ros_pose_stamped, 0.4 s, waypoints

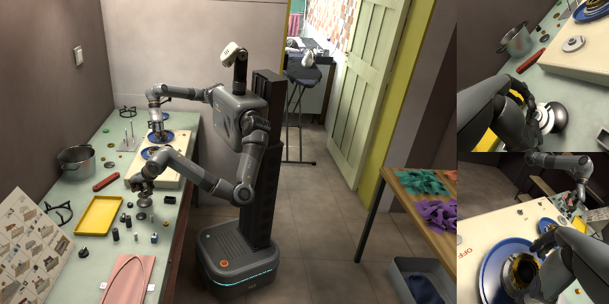R 347 -338 911, -1 0 -100, 22 98 0, 71, tips 17 3 124, 27 90 125, 6 90 125, -13 40 65. L 561 149 892, -1 -1 -100, -60 80 0, 7, tips 18 -30 108, 25 -60 110, 6 -45 63, -14 -43 56. Base. Camera 770 1312 1762, -40 -77 -50, -90 44 4
right_pose: {position: {x: 0.3472, y: -0.3379, z: 0.9109}, orientation: {x: -0.109, y: -0.994, z: 0.000, w: 0.006}}
right_gripper: {position: 0.0708}
right_thumb: {thumb_x: 0.0167, thumb_y: 0.0027, thumb_z: 0.1235}
right_index: {index_x: 0.0275, index_y: 0.0899, index_z: 0.1249}
right_middle: {middle_x: 0.0056, middle_y: 0.0902, middle_z: 0.1248}
right_ring: {ring_x: -0.0132, ring_y: 0.0405, ring_z: 0.0650}
left_pose: {position: {x: 0.5614, y: 0.1489, z: 0.8916}, orientation: {x: 0.313, y: -0.950, z: 0.003, w: 0.005}}
left_gripper: {position: 0.0065}
left_thumb: {thumb_x: 0.0178, thumb_y: -0.0295, thumb_z: 0.1083}
left_index: {index_x: 0.0251, index_y: -0.0597, index_z: 0.1099}
left_middle: {middle_x: 0.0056, middle_y: -0.0453, middle_z: 0.0631}
left_ring: {ring_x: -0.0136, ring_y: -0.0432, ring_z: 0.0559}
base: {forward: 0.0000, left: 0.0000, turn_left: 0.000}

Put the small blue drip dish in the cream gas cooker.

right_pose: {position: {x: 0.3431, y: -0.3693, z: 0.9509}, orientation: {x: -0.109, y: -0.994, z: 0.000, w: 0.005}}
right_gripper: {position: 0.0468}
right_thumb: {thumb_x: 0.0168, thumb_y: 0.0163, thumb_z: 0.1236}
right_index: {index_x: 0.0264, index_y: 0.0776, index_z: 0.1249}
right_middle: {middle_x: 0.0056, middle_y: 0.0767, middle_z: 0.1248}
right_ring: {ring_x: -0.0133, ring_y: 0.0405, ring_z: 0.0653}
left_pose: {position: {x: 0.5617, y: 0.1491, z: 0.8916}, orientation: {x: 0.313, y: -0.950, z: 0.003, w: 0.005}}
left_gripper: {position: 0.0000}
left_thumb: {thumb_x: 0.0201, thumb_y: -0.0399, thumb_z: 0.1039}
left_index: {index_x: 0.0241, index_y: -0.0500, index_z: 0.1042}
left_middle: {middle_x: 0.0056, middle_y: -0.0453, middle_z: 0.0635}
left_ring: {ring_x: -0.0135, ring_y: -0.0427, ring_z: 0.0563}
